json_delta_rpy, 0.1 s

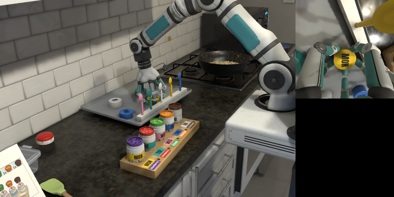R 603 -41 48, -22 -4 -97, -16 99 0, 53, tips 0 -34 146, 33 -11 146, 20 28 146, -21 28 146, -33 -11 146. Base. Camera -153 1090 616, 53 -76 -38, -83 -56 -4

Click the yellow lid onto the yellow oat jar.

{"arm": {"position": {"x": 0.5, "y": 0.4, "z": 1.5}, "grip": 0.24}}
